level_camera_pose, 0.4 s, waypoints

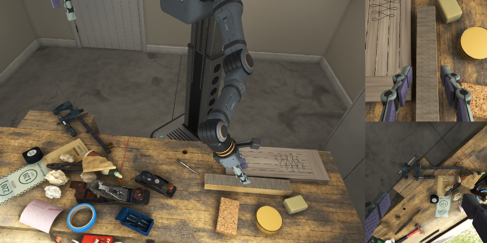R -365 331 791, 0 100 0, 65 0 -76, 106. L 227 698 450, 56 83 -3, -7 1 -100, 46. Camera 790, 2 72 70, 100 -3 0
R409583448500600500565500424106 L557674362556583497493501400046

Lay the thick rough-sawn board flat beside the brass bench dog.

L558674362557582496493500400046
